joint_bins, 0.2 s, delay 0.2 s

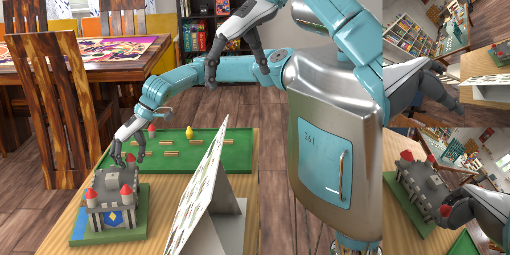R joints 68 73 -59 112 56 -66 46, 528 -370 120, 2 0 -100, 100 -8 2, 36, tips 15 22 124, 24 73 126, 7 73 125. L joints 132 24 -64 94 88 -115 69, 433 99 475, 0 0 -100, -100 0 0, 96, tips 15 12 123, 21 -106 124, 4 -106 125. Torso joints 280. Base. Camera 859 812 734, -38 -84 -40, -89 44 -8

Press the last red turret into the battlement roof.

133 130 132 129 135 121 124 191 128 127 128 128 128 128 128 128 128 128 128 128 128 128 128 128 255 128 128 128 128 128 128 128 128 128 128 128 128 128
